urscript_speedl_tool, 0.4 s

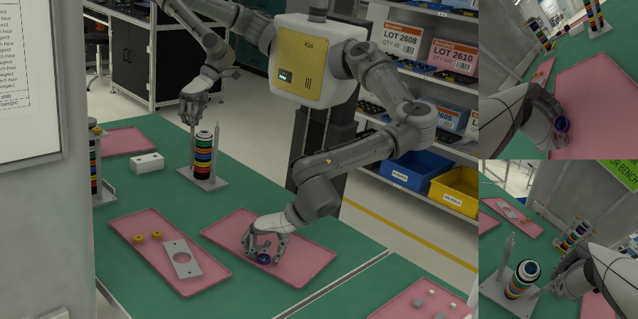R -95 573 1464, 0 100 0, -75 0 -66, 4, tips 17 41 134, 26 61 135, 6 62 136, -11 46 60. L 131 733 998, 0 100 0, 95 0 -30, 39, tips 14 -23 134, 26 -79 135, 7 -79 135, -11 -44 71. Base. Camera 755, 4 43 90, 100 -9 0

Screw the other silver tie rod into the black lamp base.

speedl(in_tool([-0.002, 0.004, 0.002, 0.00, 0.00, 0.00]), a=5) # right
rq_move(255) # right
set_thumb([0.000, 0.000, 0.000]) # right
set_index([0.000, 0.000, 0.000]) # right
set_middle([0.000, 0.000, 0.000]) # right
set_ring([0.000, 0.000, 0.000]) # right
speedl(in_tool([0.000, 0.000, 0.000, 0.00, 0.00, 0.00]), a=5) # left
rq_move(157) # left
set_thumb([0.000, 0.000, 0.000]) # left
set_index([0.000, 0.000, 0.000]) # left
set_middle([0.000, 0.000, 0.000]) # left
set_ring([0.000, 0.000, 0.000]) # left
set_base([0.000, 0.000, 0.000])
